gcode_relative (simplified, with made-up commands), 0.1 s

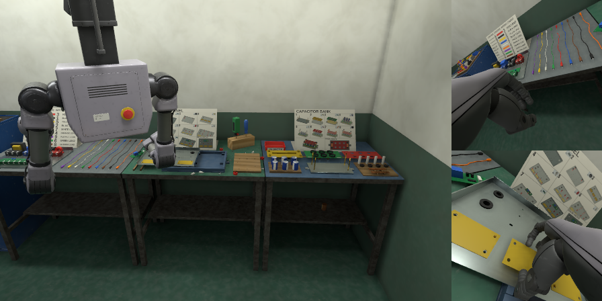R 495 -307 825, 2 0 -100, 80 -60 1, 28, tips 15 18 109, 24 76 110, 5 45 63, -12 43 56, -28 40 51. L 460 309 1007, 0 0 -100, -100 0 0, 18, tips 15 -30 124, 22 -63 125, 5 -63 125, -12 -64 121, -32 -65 110. Base. Camera -1131 73 1599, 82 -40 -40, -45 -89 -1

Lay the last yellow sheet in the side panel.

T1 G91 G1 X0.6 Y0.2 Z-3.2 A0.0 B0.0 C0.0 S12.6
T1 M100 (thumb) 1.7 0.1 -0.2
T2 G91 G1 X0.0 Y0.0 Z0.0 A0.0 B0.0 C0.0 S18.4
